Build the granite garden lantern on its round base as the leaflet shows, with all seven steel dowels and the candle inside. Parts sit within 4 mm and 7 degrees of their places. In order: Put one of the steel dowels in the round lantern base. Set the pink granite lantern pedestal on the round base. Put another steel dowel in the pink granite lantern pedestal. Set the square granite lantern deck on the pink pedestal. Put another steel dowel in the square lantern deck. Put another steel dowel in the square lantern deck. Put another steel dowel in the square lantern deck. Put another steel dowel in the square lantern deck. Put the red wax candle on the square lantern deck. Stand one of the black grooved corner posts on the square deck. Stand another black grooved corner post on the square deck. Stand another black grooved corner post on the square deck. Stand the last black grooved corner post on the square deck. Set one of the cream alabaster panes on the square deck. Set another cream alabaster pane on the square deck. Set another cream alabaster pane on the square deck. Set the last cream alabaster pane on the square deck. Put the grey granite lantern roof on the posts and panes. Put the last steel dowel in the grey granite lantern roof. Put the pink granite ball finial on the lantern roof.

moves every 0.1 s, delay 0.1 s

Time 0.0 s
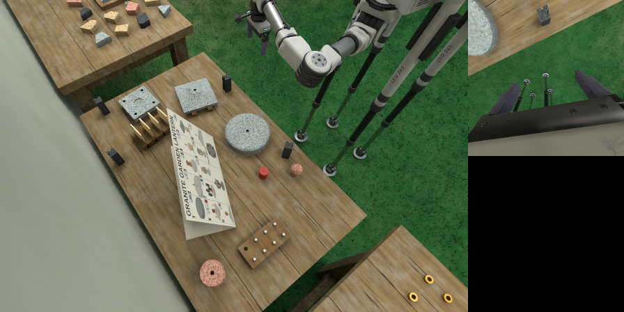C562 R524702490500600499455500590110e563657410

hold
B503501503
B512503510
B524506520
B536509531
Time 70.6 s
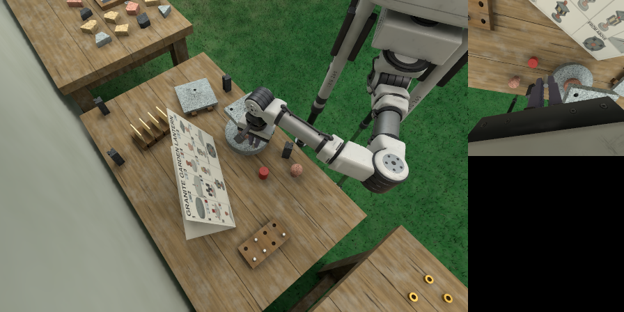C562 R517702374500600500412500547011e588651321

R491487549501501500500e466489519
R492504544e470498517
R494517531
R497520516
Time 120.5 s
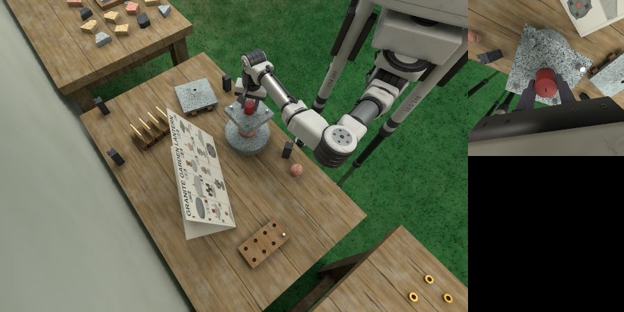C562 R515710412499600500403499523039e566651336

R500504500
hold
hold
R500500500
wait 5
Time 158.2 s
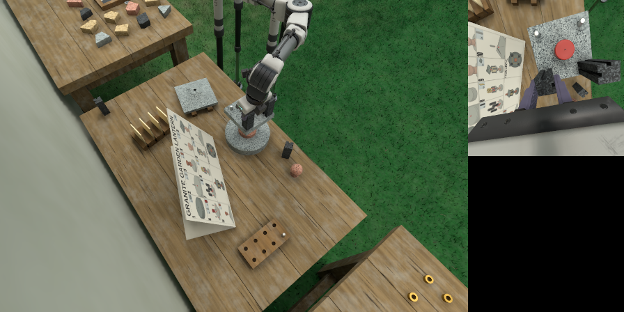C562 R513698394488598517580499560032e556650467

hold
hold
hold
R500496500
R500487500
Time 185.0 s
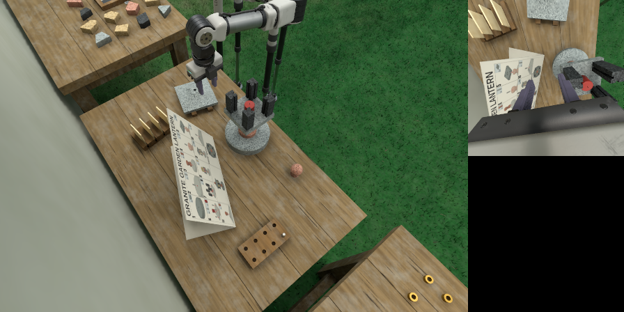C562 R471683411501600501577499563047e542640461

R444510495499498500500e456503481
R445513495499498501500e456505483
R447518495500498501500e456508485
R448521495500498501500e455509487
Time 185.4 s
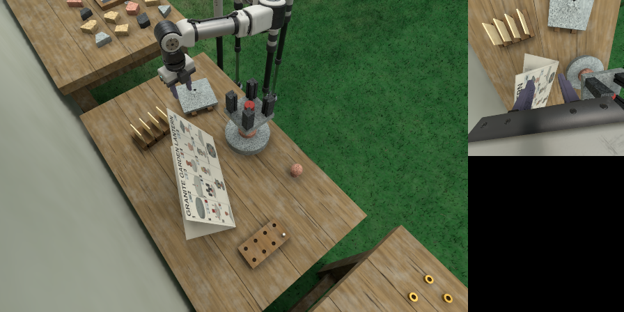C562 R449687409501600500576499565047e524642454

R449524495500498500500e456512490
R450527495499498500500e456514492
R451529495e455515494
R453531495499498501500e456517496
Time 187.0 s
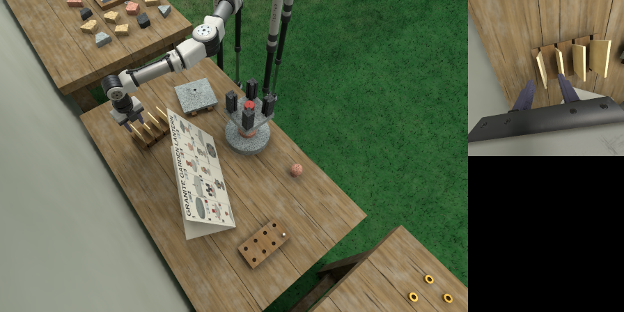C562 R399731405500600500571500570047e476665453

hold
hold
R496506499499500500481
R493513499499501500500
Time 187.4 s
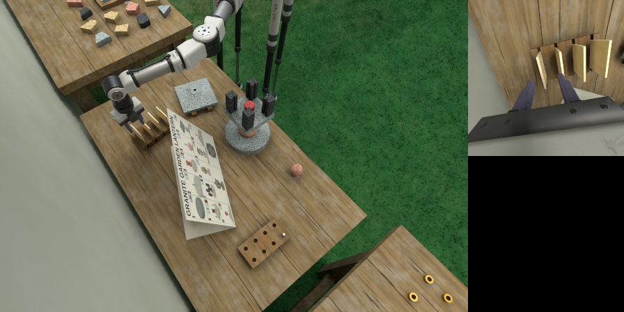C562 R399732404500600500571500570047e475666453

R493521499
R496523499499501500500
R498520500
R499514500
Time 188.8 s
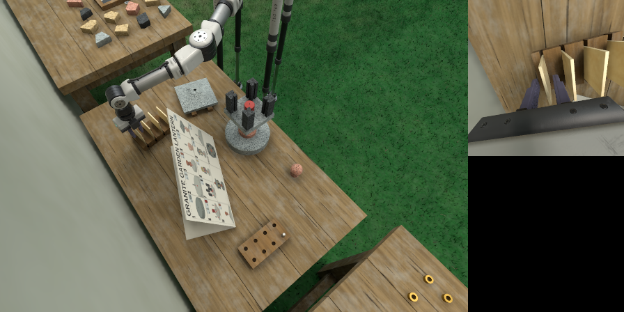C562 R397743404500600499572501569028e471672455

hold
hold
hold
hold
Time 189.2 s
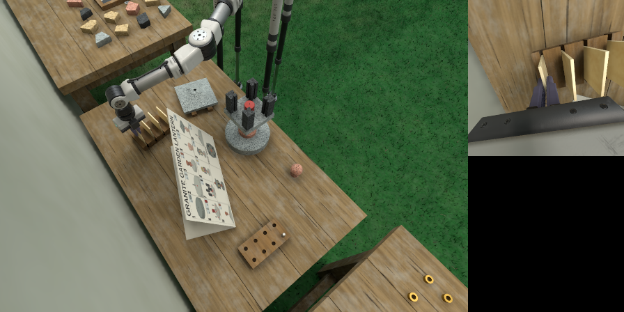C562 R397743404500600499572501569005e471671455

hold
R500495500
R500485500
R500471500
R501459500
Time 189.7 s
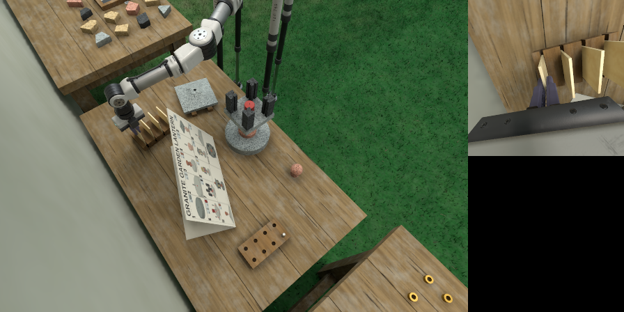C562 R397738404500600499572501569005e472668454

R506451500
R512447500e515471494
R519447500e522468494
R525449500501501499500
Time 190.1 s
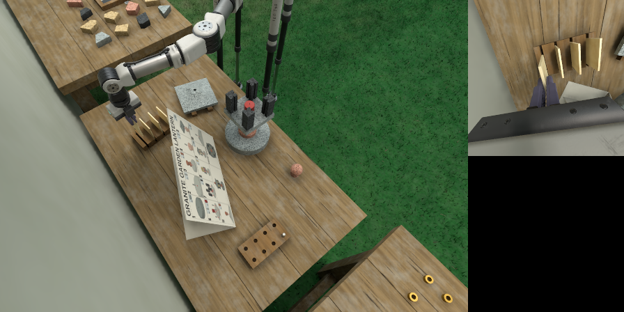C562 R401718404500600498572501569004e479658452

R529451500
R531452500500501500500
R532453500500501500500e531476498
R532453500e528473501
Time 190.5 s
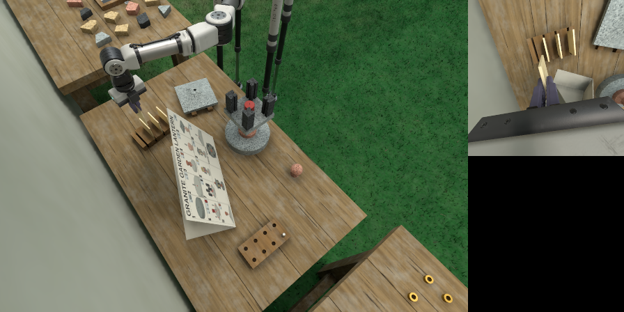C562 R413699404500600498573501568004e491648451

R531453500501501500500
R533454500
R535455500500502500500
R538458500e528479505
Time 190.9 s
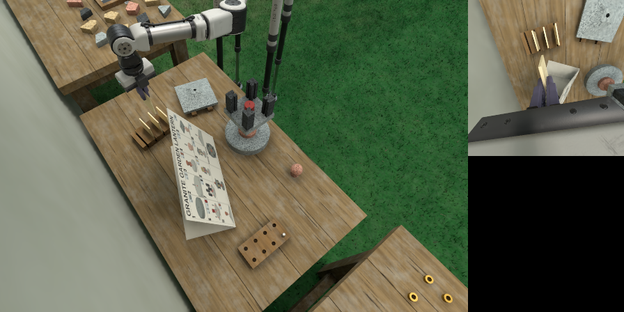C562 R426680404500600499574501567004e502639452

R541462500e531479507
R545466500501501500500e533482508
R549471500501502500500e536486509
R551476500e538490510
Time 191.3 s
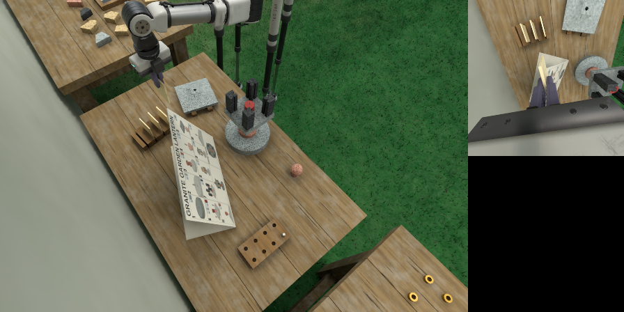C562 R444666404500600499575501566004e515631455

R553480500500502499500e539492511
R554486500e540495513
R556491500500502500500e541497514
R557496500e541501515
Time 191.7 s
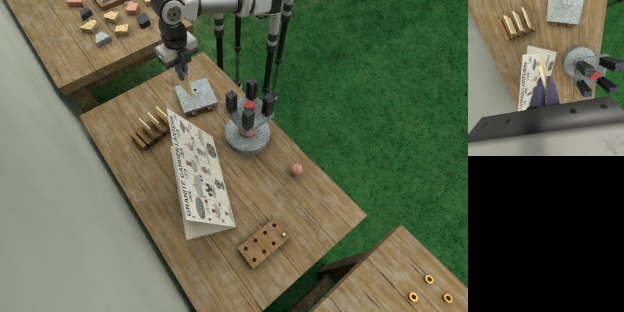C562 R465660404500600499577501564004e532629460

R557498500501502500500e539502516
R556501500e536504516
R556503500500502500500e536506517
R556506500e535508518
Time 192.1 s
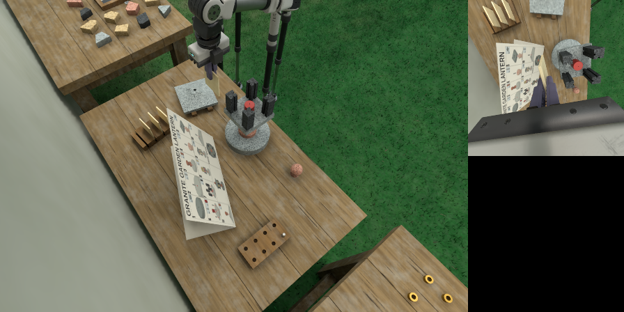C562 R488660404500600499578501562004e547631467

R550514500500501500500e531511516
R539526500501501500500e526516513
R525531499e519517508
R512527499e512515504
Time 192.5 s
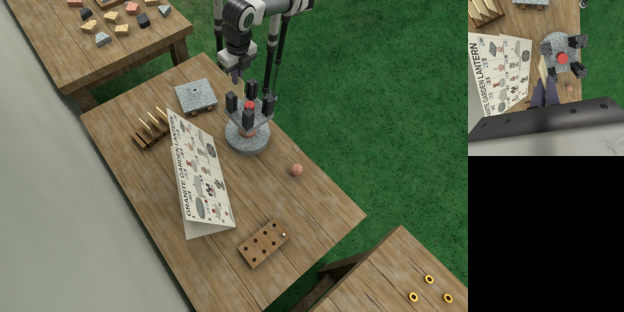C562 R504669404499600500579501561004e558637472

R504517500e506508502
R500509501
R500503500
R500502500
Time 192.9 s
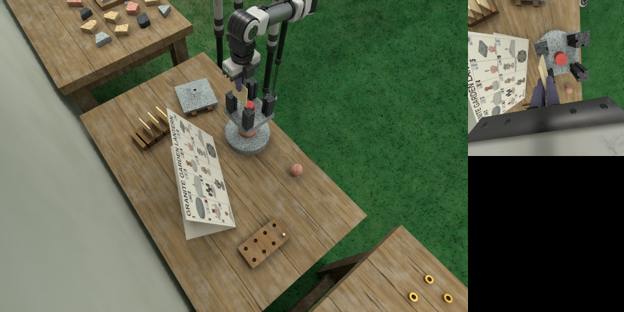C562 R505673404500600500579500561004e560639473

hold
hold
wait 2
R500502500
R500504499500500499500e499494501
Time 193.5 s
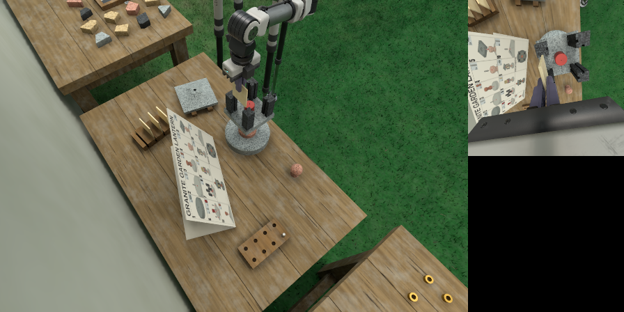C562 R505674404499600500579500561004e560639473

R501505499e499491502
R501504499e499489503
R501505500
R500505500501500500500
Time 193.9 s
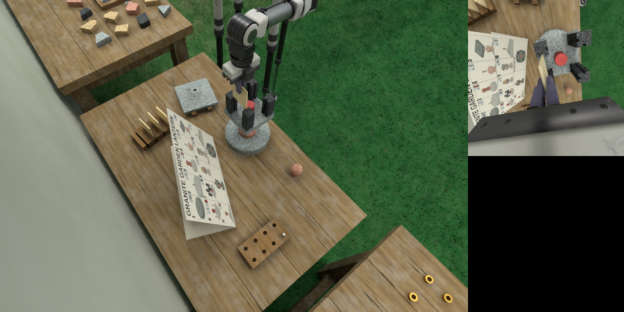C562 R506676403501600500579500561004e560636474

R500506500
R500506499
R500505500
R500504500
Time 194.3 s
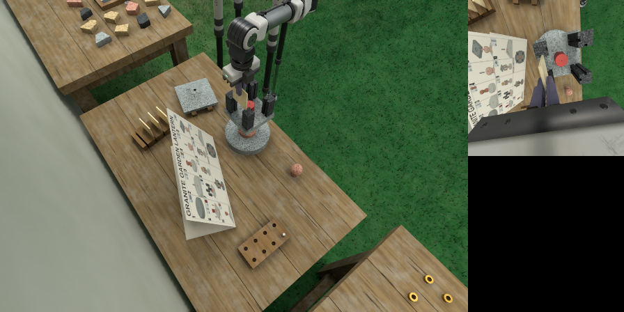C562 R506679403501600501579499561004e560638473

R500503500
hold
hold
hold
R500508500
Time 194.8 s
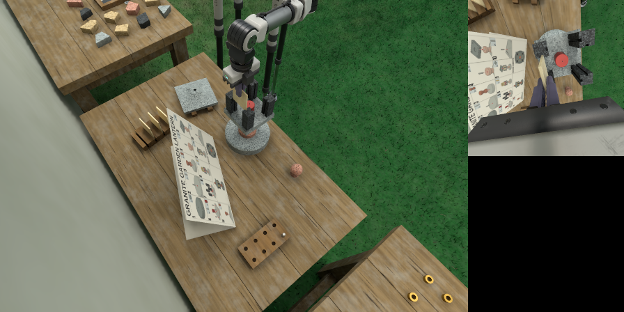C562 R506679403501600501579499561004e560638473

R500517500
R501526500e505511501
R501528500e506511502
R500529501
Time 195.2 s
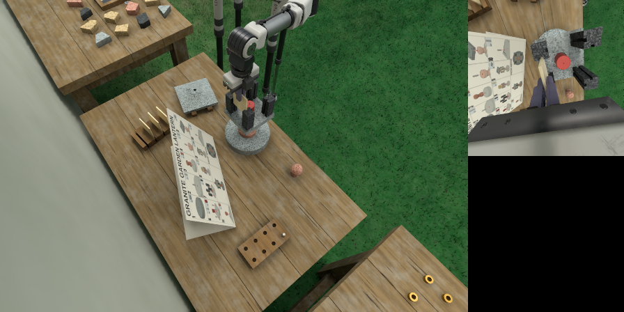C562 R506688403501600501579499561004e562642473

R500529501
R500526500
R500520500
R500510500
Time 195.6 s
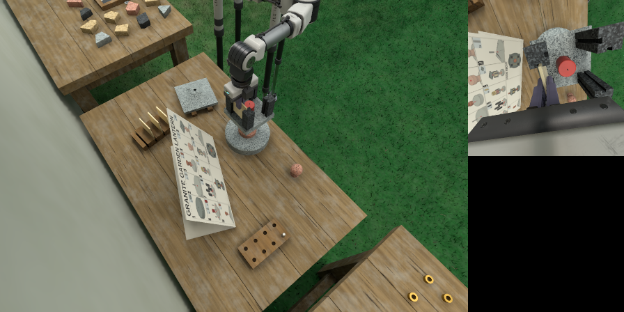C562 R506698403501600501579499561004e563648473

hold
hold
hold
R500501500500500500524
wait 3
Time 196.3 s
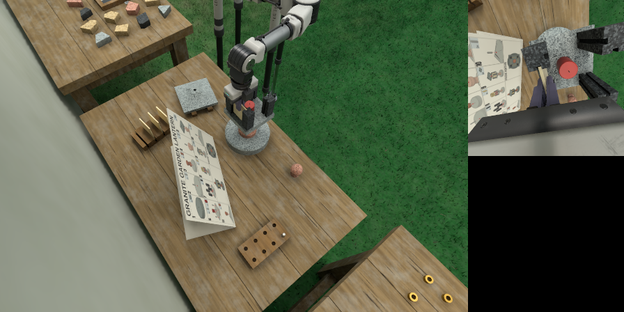C562 R506699404501600501580499561008e563648473

hold
hold
R500498500
R500489500e499491501
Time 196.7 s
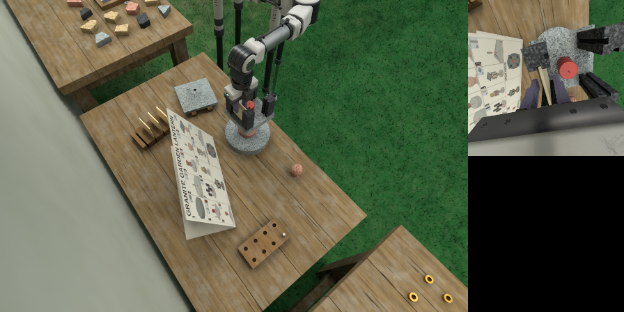C562 R506699404500600501580499561029e563648473

R498478500
R490467501
R479462502
R463468503500499500500e479481489
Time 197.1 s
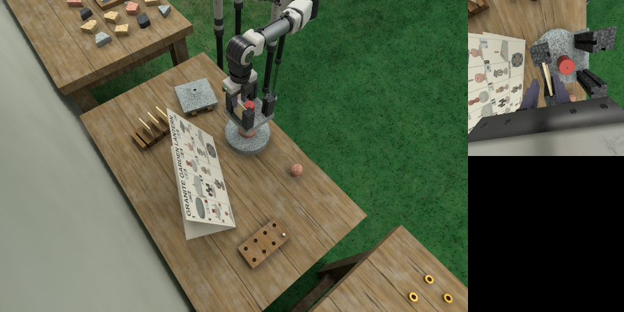C562 R502688404500600501579499561029e560642472

R451479504500498500500e472483484
R444490505500498500500e469490481
R442495505500498500500e467495480
R442499505e464496480
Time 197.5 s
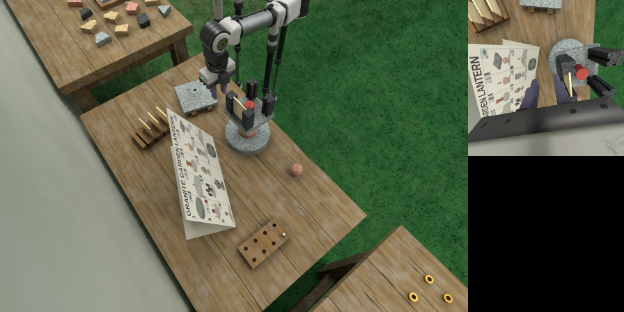C562 R481682406501600500578499563029e548638465

R442502505500498500500e463499481
R442506505e462501482
R443511505500498501500e461503483
R444515504500498501500e459505484
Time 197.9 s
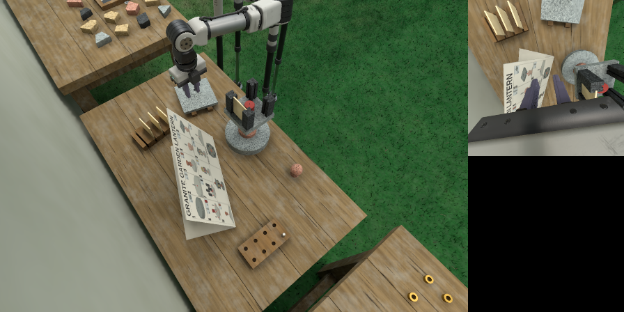C562 R458684408501600501576499565029e533637457

R445519504e460508486
R446523504499499500500
R448527504499498500500
R451531504
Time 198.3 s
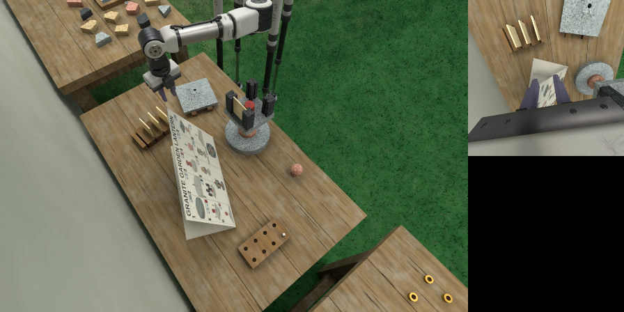C562 R436693409501600500575499566029e516642452

R453533504500498501500e461516493
R454536504e460516495
R455537503
R458540503499499500500
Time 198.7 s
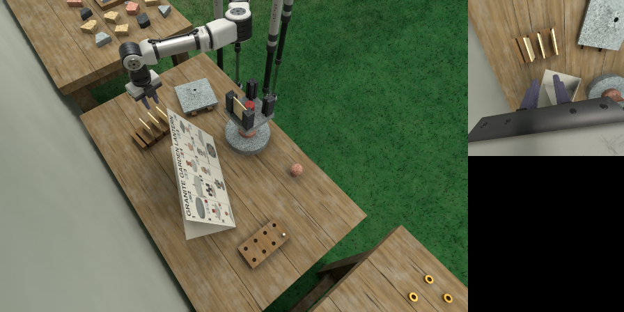C562 R418707411500600500574499568029e500649450

R463543503
R472546502e472523501
R482546501500499501500e482523501
R491537500e492518501
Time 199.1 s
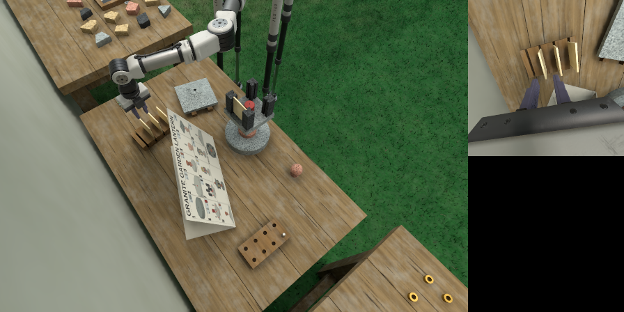C562 R406725412501600500573500569029e488658450

R497525500
R500512499
R501506500
R500503500
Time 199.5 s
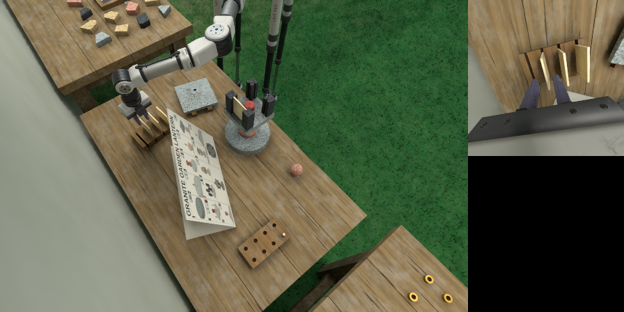C562 R405732412500600500572500569029e487662450

R500502500
hold
hold
R500500500
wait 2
R499506501499500499500
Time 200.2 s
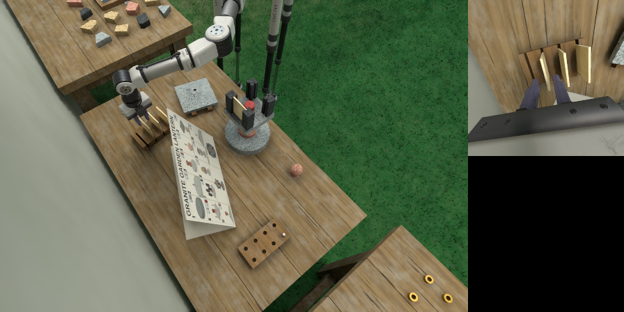C562 R405733412500600500572500569029e487663450

R499512501
R499519501
R500521500
R500518500
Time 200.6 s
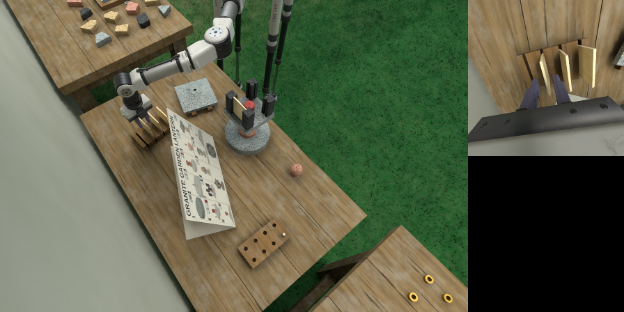C562 R405739412501600499572500569029e486666450

R500512500
R500507499
R500504500
R500503500
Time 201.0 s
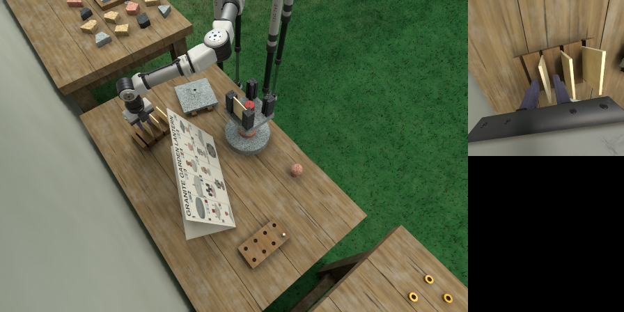C562 R405743412501600499572500569029e486668451

hold
hold
hold
R500500499500500500471
hold
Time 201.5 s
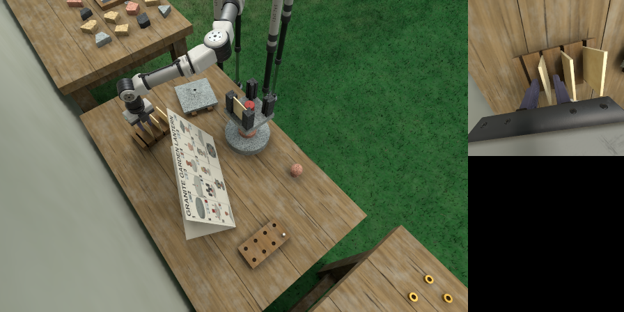C562 R405743412501600499572500569029e486669451

R500500500
hold
hold
hold
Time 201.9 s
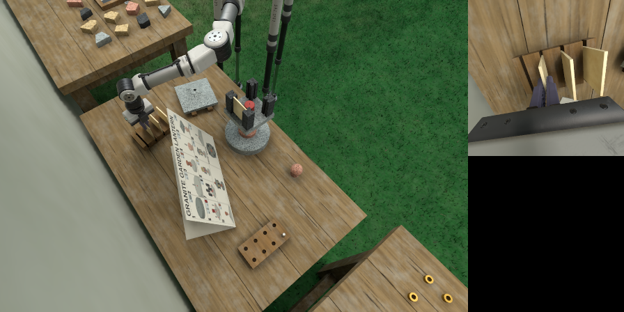C562 R405743412501600499572500569005e486669451

R500498500
R500490500e502491500
R500478500e502485499
R502464500e504479498
R505455501500498500500e508477498
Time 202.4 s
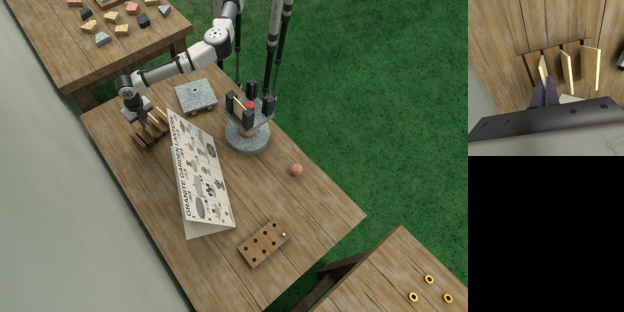C562 R405736412501600499572500569005e487664450

R513449501500494500500e517472498
R523450503500490500500e528473498
R536457503501486500500e538475498
R544464504501483500500e545478500
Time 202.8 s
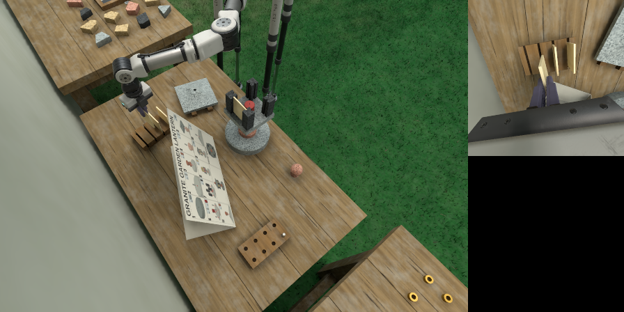C562 R413716413500600499563501577004e497653449

R549470504501480499500e548480503
R550471505501479499500e548480506
R551471505501479500500e549480509
R551471505501480500500e546481511
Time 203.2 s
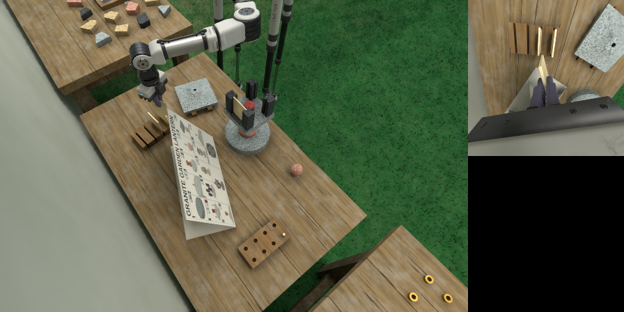C562 R433704415501600499540501592004e516645451

R550471505500480500500e545482514
R550470505500480500500e542481516
R550471505501479500500e541481519
R550471504501479500500e539482521
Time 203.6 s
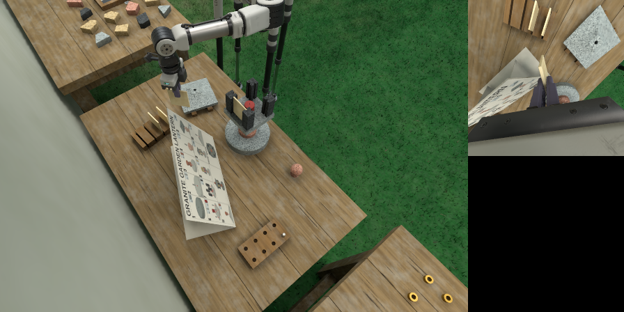C562 R453692416500600499513501599004e534637458

R550471504501479500500e537483523
R550471505501480500500e536483525
R550471505501480500500e533483526
R550471505500480499500e532484528
